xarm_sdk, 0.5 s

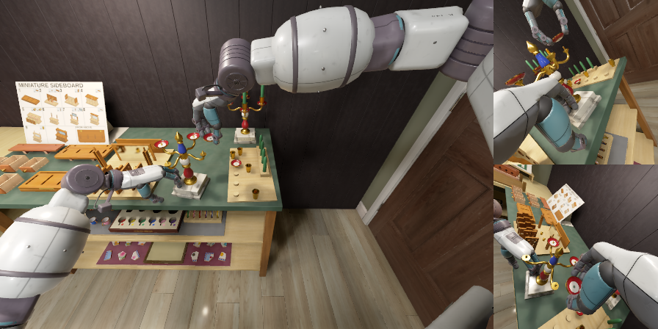R 750 -142 251, 4 1 -100, 95 31 4, 43, tips 22 26 153, 33 89 154, 9 89 154. L 770 41 42, 13 -34 -93, -30 88 -36, 61, tips 22 -17 153, 30 -99 155, 6 -99 154. Base. Head -24 40. Camera 217 -35 560, 71 -32 -63, -41 -91 0
right.set_servo_cartesian([749.8, -141.6, 251.0, 177.7, 0.0, 107.9])
right.set_gripper_position(305)
right.move_thumb(21.5, 25.6, 152.9)
right.move_index(33.3, 88.5, 154.4)
right.move_middle(8.7, 89.0, 154.4)
left.set_servo_cartesian([769.6, 40.7, 42.2, -159.0, 0.8, -161.2])
left.set_gripper_position(438)
left.move_thumb(21.5, -17.3, 153.2)
left.move_index(29.7, -98.9, 154.9)
left.move_middle(6.0, -99.3, 154.1)
base.move(0.0, 0.0, 0.0)
head.move(-24.2, 39.5)

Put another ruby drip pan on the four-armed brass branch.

right.set_servo_cartesian([740.6, -107.3, 230.8, 177.9, -0.1, 108.0])
right.set_gripper_position(200)
right.move_thumb(21.6, 35.6, 151.8)
right.move_index(32.7, 83.9, 153.6)
right.move_middle(9.5, 84.0, 153.4)
left.set_servo_cartesian([769.2, 40.8, 26.0, -161.3, -0.2, -161.3])
left.set_gripper_position(330)
left.move_thumb(21.5, -16.7, 153.2)
left.move_index(29.7, -98.7, 154.9)
left.move_middle(6.0, -89.6, 154.8)
base.move(-0.1, 0.1, 0.0)
